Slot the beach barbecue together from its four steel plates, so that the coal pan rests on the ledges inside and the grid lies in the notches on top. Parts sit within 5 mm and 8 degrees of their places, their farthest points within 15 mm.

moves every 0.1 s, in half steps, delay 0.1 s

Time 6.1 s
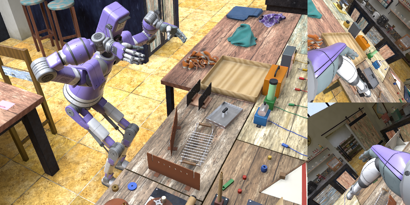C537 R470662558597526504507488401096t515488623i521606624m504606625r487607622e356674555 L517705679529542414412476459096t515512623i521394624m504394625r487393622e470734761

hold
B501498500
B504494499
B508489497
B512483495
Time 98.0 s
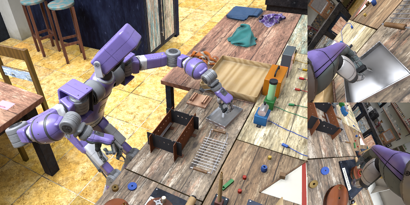C537 R434732467515595472598489516042t515518625i524575626m506575625r490540566e336715491 L578781594511599512426500567017t515470624i523437625m507439625r490460566e509728663

Lt500496500i500504500m500505500
Lt500496500i500504500m499500500
Lt500501500i500504500
Lt500501500i500504500m500499500
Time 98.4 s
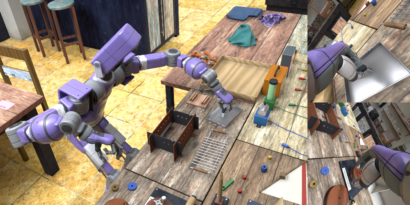C537 R434732467515595472598489516042t515518625i524575626m506575625r490540566e336715491 L578781594511599512426500567012t515468625i523441625m506441626r490460566e509728663

Lt501491498i500503499m500505499r500500499
Lt502481494i499506497m500509496r500500497
Lt503475491i498508496m499511495
Lt502477491i498509496r500500497
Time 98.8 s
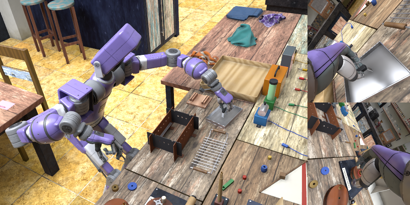C537 R434732467515595472598489516042t515518625i524575626m506575625r490540566e336715491 L578781594511599512426500567009t515466624i524442625m506442625r490460564e509728663

Li498510496m499511495r500500497
Lr500500497
Lr500500497
hold
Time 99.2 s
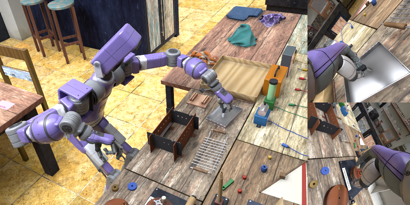C537 R434732467515595472598489516042t515518625i524575626m506575625r490540566e336715491 L578781594511599512426500567008t515466624i523442625m506442625r490460560e509728663

Lr500499497
hold
Lr500502502
Lr500502503
hold
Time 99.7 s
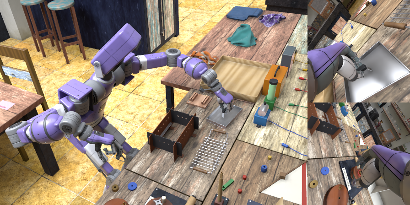C537 R434732467515595472598489516042t515518625i524575626m506575625r490540566e336715491 L578781594511599512426500567008t515466624i523442625m506442625r490460558e509728663

Lr500502502
hold
Lr500502502
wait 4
L500494500
L500486500
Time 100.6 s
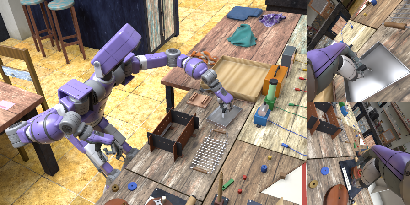C537 R434732467515595472598489516042t515518625i524575626m506575625r490540566e336715491 L578781594511599512426500567008t515466624i523442625m506442625r490463563e509728663

L500472500
L500464498e504480497
L500458498
L500460500
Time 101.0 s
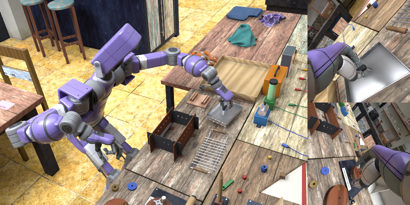C537 R434732467515595472598489516042t515518625i524575626m506575625r490540566e336715491 L578775594511599512426500567008t515465624i523442625m506442625r490463563e509726663

L500468500
L500478500
hold
hold
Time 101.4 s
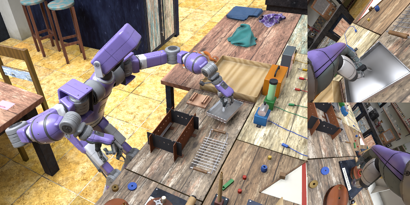C537 R434732467515595472598489516042t515518625i524575626m506575625r490540566e336715491 L578770594511599512426500567008t515465624i523442625m506442625r490463563e509724663

L500498500
hold
hold
L500494500
L500486500
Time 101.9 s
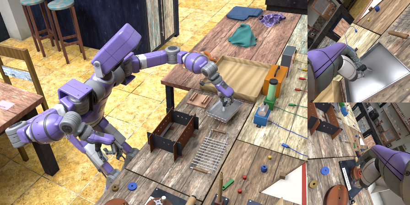C537 R434732467515595472598489516042t515518625i524575626m506575625r490540566e336715491 L578770594511599512426500567008t515465624i523442625m506442625r490463563e509724663

L498466498
L493448495
L479430488500498500500
L463420477
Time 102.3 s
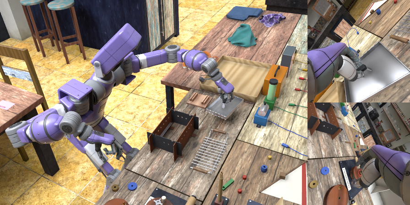C537 R434732467515595472598489516042t515518625i524575626m506575625r490540566e336715491 L576760593511599512425500567008t515465624i523442625m506442625r490463563e509721663

L442420465500496500500
L425430456500494500500e502466491
L416448450500494500500
L414468449500494500500
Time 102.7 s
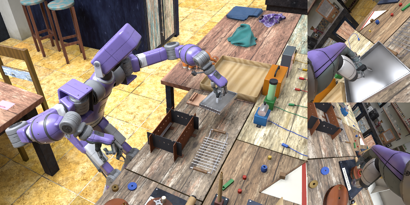C537 R434732467515595472598489516042t515518625i524575626m506575625r490540566e336715491 L563746585511599512423501564008t515465624i523442625m506442625r490463563e509715662

L411486447500494502500
L411494447500492502500
L414498449500492500500
L412500449500494500500e508486461
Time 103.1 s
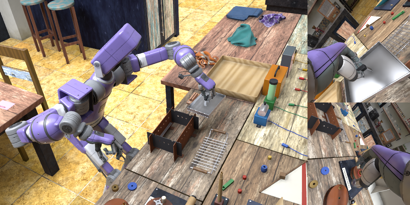C537 R434732467515595472598489516042t515518625i524575626m506575625r490540566e336715491 L545744574510599513420501560008t515465624i523442625m506442625r490463563e511713656

L412500449500494500500e510482451
L414498449500494500500e510484443
L413500447500494500500e509482437
L411498447500494500500
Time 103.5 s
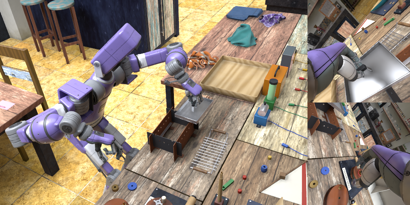C537 R434733467515595472598489516042t515518625i524575626m506575625r490540566e336714491 L529744565510599513418501557008t515465624i523442625m506442625r490463563e513711648

L414498449500494502500
L414500449500494502500
L423502453500494500500e494476422
L430504457e488464431
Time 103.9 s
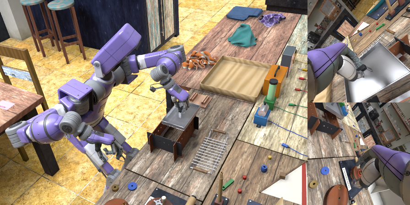C537 R434732467515595472598489516042t515518625i524575626m506575625r490540566e336714491 L509744553510599513415501553008t515465624i523442625m506442625r490463563e513706629

L449510472500496500500e490474453
L468516484e496496470
L486516493e499504486
L497512496
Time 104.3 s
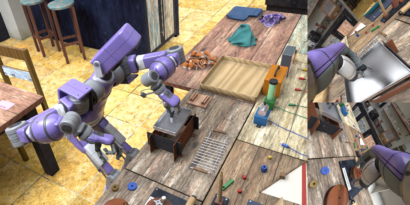C537 R434732467515595472598489516042t515518625i524575626m506575625r490540566e336714491 L502747549510599514414501551008t515465624i523442625m506442625r490463563e512703622

hold
hold
hold
L500500500
L500502500
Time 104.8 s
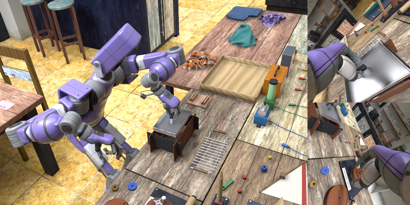C537 R434732467515595472598489516042t515518625i524575626m506575625r490540566e336714491 L502748549509599514414501551008t515465624i523442625m506442625r490463563e512704621

L500504500
L502506500
L502510500
L500516500
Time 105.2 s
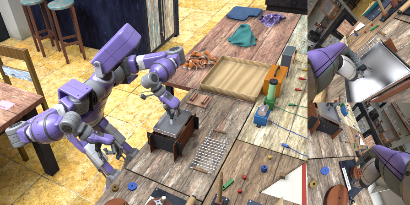C537 R434732467515595472598489516042t515518625i524575626m506575625r490540566e336714491 L502749549509599514414501551008t515465624i523442625m506442625r490463563e512705621

L500522500
L500526500500502500500
L500530500
L498534500
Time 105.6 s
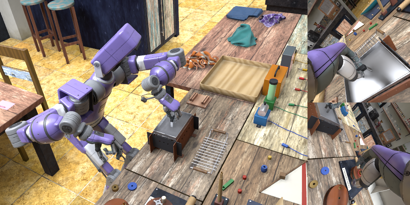C537 R434732467515595472598489516042t515518625i524575626m506575625r490540566e336714491 L502754549509599514414501552008t515465624i523442625m506442625r490463563e513707621

L500536500
L500538500
L500538500e502518498
L500540500e502514500
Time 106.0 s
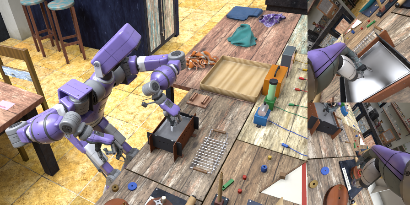C537 R434732467515595472598489516042t515518625i524575626m506575625r490540566e336714491 L502762549509599514414501552008t515465624i523442625m506442625r490463563e513711621

L500536500
L500534500
L498526500
L500520500
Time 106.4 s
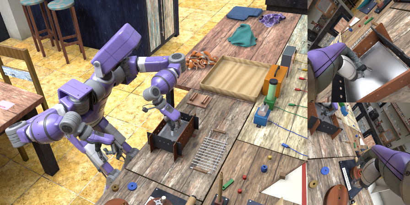C537 R434732467515595472598489516042t515518625i524575626m506575625r490540566e336714491 L502769549509599514414501552008t515465624i523442625m506442625r490463563e514715621

L500514500
L500508500
hold
hold
R506504501500498500500t500497500i500503500m500503500 Lt501489496i499505498m500506497r500501501
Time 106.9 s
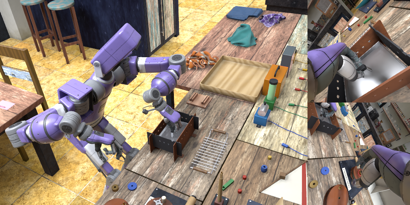C537 R434732467515595472598489516042t515518625i524575626m506575625r490540566e336714491 L502771548510599513414501552008t515465624i523442625m506442625r490463563e514717621

R517508505500494500500 L500500500t500501500i500501500m500501500r500499500
R540516508500488500500 Li500499500m500499500r500499500
R562524514498482500500 Lt500501500i500498500m500498500
R584534519496478503500 L500496500t500501500i500497500m500497500r500501500
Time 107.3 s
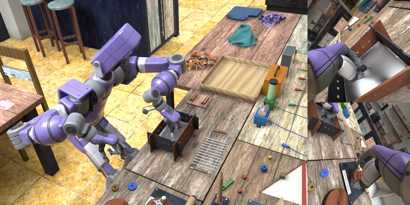C537 R441735469517595473596489524047t515516625i524578626m506578625r490540566e342716487 L502771548510599514414501552012t515468624i523441625m506441625r490463563e514717620

R597540523496474503500 L500486500t500502500i500497500m500497500
R601542522498472502500 L502464500t500508500i500492500m500491500r500499501
R603542523498470502500 L506446501500504500500t500513500i500487500m500486500r500497502
R601540524496472503500 L515432501500510500500t500514500i500485500m500485500r500497502e501458522
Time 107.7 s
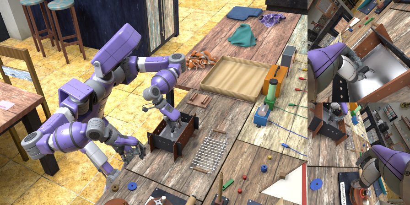C537 R459743473520595475591492540048t515515625i524578626m506578625r490540566e356720479 L502766548510599513415501552024t515473624i523434625m506434625r490463564e514715621

R603542525496472501500e605530476 L525426503500518498500r500498502
R601542524496472501500e605526484 L540438504502528498500
R603542523496472501500e609524492 L548456504501534496500
R603544523496472503500e610526499 L554480505501538496500
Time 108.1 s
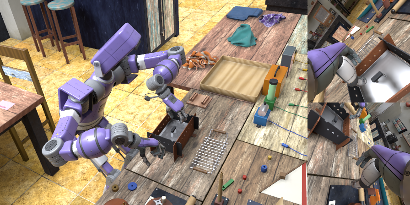C537 R483753478523595478580494560048t515515625i524578626m506578625r490540566e384728473 L510753549514598512426502567048t515485624i523422625m506422625r490460566e514707630

R601540522498472502500e608522508 L554490505501538496500m501500500
R603542523498472502500 L557498507501540496500
R603540523496472501500 L555500507501540496500
R601542524496472501500 L555502507501540496500
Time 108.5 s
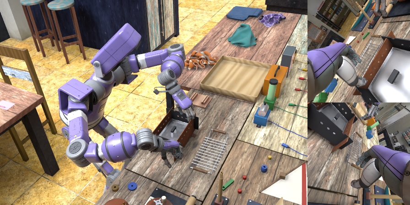C537 R504761483526595481566497575048t515515625i524578626m506578625r490540566e407732476 L521751550519598509447503585048t515485624i523422625m507422625r490460566e514710641

R603542523496472501500 L557500507501540496500
R596542521496474503500 L557500507501540496500
R583538517496478501500 L555500507501538496500
R562536514498482500500 L554502505501540496500
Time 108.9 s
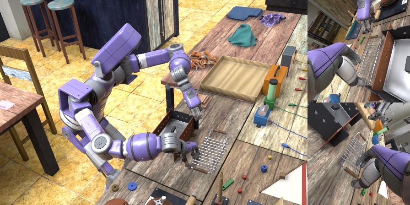C537 R524770488527595485551499586048t515515625i524578626m506578625r490540566e431734487 L533751551524597504473503596048t515485624i523422625m507422625r490460566e513713647

R539530508498490500500 L554500505501540496500
R519520502 L554500505501540496500
R508512498 L557500507501540494500
R502504498500500498500 L557504507501540494500
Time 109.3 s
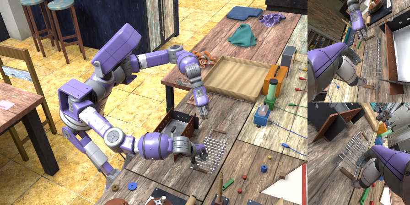C537 R529774489528595485547500588048t515515625i524578626m506578625r490540566e438734493 L544751552527596497500503600048t515485624i523422625m507422625r490460566e513716648

L557510507501542496500
R500500500500500500500 L554526505503540495500e504516473
L554544505503540493500
L552566505503538493500
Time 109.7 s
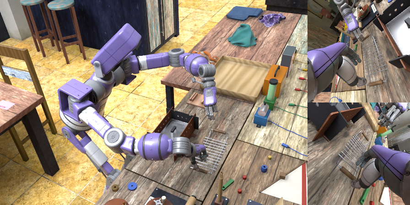C537 R529775489528595485547500589048t515515625i524578626m506578625r490540566e438734493 L555756553528596490529501596048t515485624i523422625m507422625r490460566e514720642

L546578505501534496500
L533576503502524498500
L521566504502514498500
L511544502500506498500
